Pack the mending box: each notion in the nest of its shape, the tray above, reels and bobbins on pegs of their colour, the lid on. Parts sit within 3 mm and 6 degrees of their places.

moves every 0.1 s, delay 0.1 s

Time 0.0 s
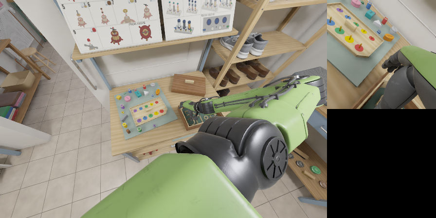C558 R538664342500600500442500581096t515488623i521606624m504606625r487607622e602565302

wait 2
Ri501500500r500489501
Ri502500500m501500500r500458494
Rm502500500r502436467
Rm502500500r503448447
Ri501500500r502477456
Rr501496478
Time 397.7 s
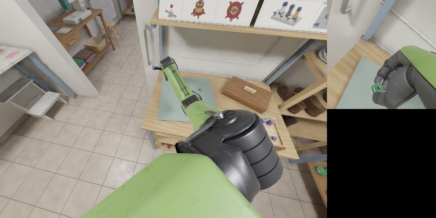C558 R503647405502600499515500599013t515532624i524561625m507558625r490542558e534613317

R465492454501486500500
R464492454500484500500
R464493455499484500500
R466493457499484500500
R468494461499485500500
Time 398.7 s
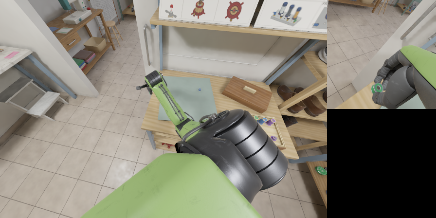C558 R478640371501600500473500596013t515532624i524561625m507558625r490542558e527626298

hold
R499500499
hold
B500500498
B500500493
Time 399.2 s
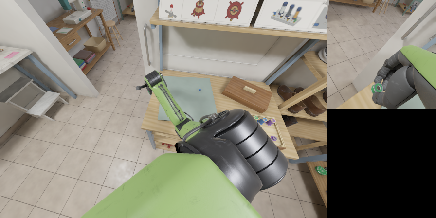C558 R477640370501600500473500596013t515532624i524561625m507558625r490542558e526626298

B500500484
B500500475
R501500500 B500500466
B500500458
B500500451
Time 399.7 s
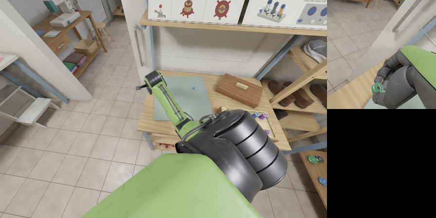C558 R477641371501600500473500596013t515532624i524561625m507558625r490542558e525626298

B500500444
R501500500 B500500437
B500500432
B500500427
B500500423
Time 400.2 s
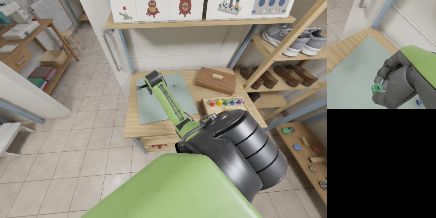C558 R478641371501600500473500596013t515532624i524561625m507558625r490542558e524626298

R500499500500501500500 B500500420
B500500417
B500500414
B500500413
B500500414
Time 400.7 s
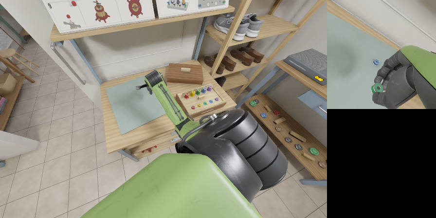C558 R478641371501600500474501597013t515532624i524561625m507558625r490542558e524626298

B500500415
B500500417
B500500419
B500500423
B500500427
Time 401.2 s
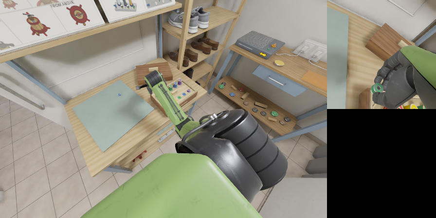C558 R478641371501600500474501597013t515532624i524561625m507558625r490542558e524626298

B500500432
B500500438
B500500445
B500500453
B500500460
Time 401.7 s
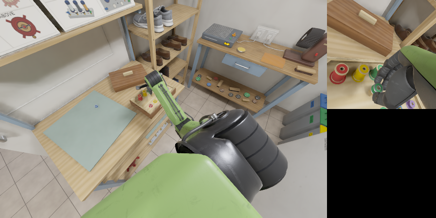C558 R477640371501600500474501597013t515532624i524561625m507558625r490542558e525626298

R499500500 B500500467
B500500476
B500500485
R499500499500499500500 B500500493
hold
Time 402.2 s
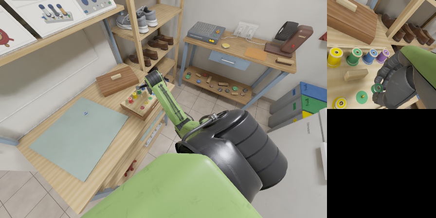C558 R477641371501600500474501596013t515532624i524561625m507558625r490542558e526626298

R499500500
hold
hold
hold
R497507498500497499500
R495515497500494498500
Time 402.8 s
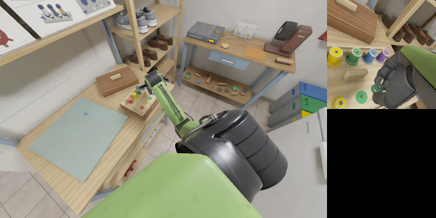C558 R477641371501600500473501596013t515532624i524561625m507558625r490542558e526626298

R496521497500495498500
R499520499500497499500
R500516500
R500512500500499500500
R500508500
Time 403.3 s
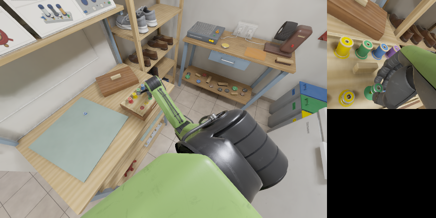C558 R476650370504600500467502594013t515532624i524561625m507558625r490542558e526628294

R500506500
R500505500
R500506500
R500506500500499500500
R500505499
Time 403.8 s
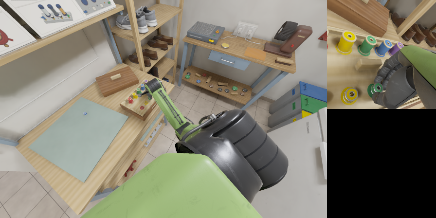C558 R476653370503600500466501594013t515532624i524561625m507558625r490542558e527628293

R500503499
hold
hold
Rt500503499i500498500m500499500
Rt500499500i500499500m500499500
